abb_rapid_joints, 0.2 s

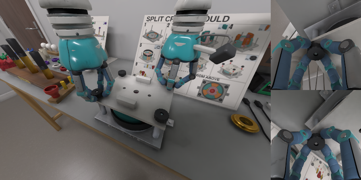R joints 79 41 -79 111 -96 83 -158, 386 -105 103, 0 -1 -100, 44 90 -1, 25, tips 0 -18 123, 19 0 124, 0 20 124, -20 0 123. L joints 105 39 -108 119 -85 55 88, 344 100 102, 0 -1 -100, 99 -12 0, 26, tips 0 19 124, 20 0 124, 0 -20 124, -20 0 124. Torso joints 496. Base. Head 0 38. Camera 163 0 252, 78 0 -62, 0 -100 0
T_ROB_R: MoveAbsJ [79.1,40.6,-78.6,110.7,-96.3,83.1,-158.4], vmax, fine, tool0;
T_ROB_R: g_MoveTo 25.0;
T_ROB_R: Set_thumb [0.0,-18.5,123.4];
T_ROB_R: Set_index [19.1,0.0,123.5];
T_ROB_R: Set_middle [0.0,19.9,123.7];
T_ROB_R: Set_ring [-19.7,0.0,123.4];
T_ROB_L: MoveAbsJ [105.2,39.2,-108.4,119.1,-85.4,54.8,88.1], vmax, fine, tool0;
T_ROB_L: g_MoveTo 25.5;
T_ROB_L: Set_thumb [0.0,19.3,123.7];
T_ROB_L: Set_index [19.7,0.0,123.6];
T_ROB_L: Set_middle [0.0,-19.6,123.6];
T_ROB_L: Set_ring [-19.5,0.0,123.7];
Set_torso [495.9];
Set_base [0.0,0.0,0.0];
Set_head [0.1,38.2];

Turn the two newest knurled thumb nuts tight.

T_ROB_R: MoveAbsJ [78.4,40.5,-78.0,110.9,-97.1,83.7,-141.3], vmax, fine, tool0;
T_ROB_R: g_MoveTo 9.3;
T_ROB_R: Set_thumb [0.0,-12.9,120.5];
T_ROB_R: Set_index [11.0,0.0,119.5];
T_ROB_R: Set_middle [0.0,11.4,119.7];
T_ROB_R: Set_ring [-12.2,0.0,119.4];
T_ROB_L: g_MoveTo 9.2;
T_ROB_L: Set_thumb [0.0,9.9,118.7];
T_ROB_L: Set_index [6.2,0.0,116.6];
T_ROB_L: Set_middle [0.0,-6.1,116.6];
T_ROB_L: Set_ring [-6.0,0.0,116.7];
Set_base [-0.1,0.0,0.0];
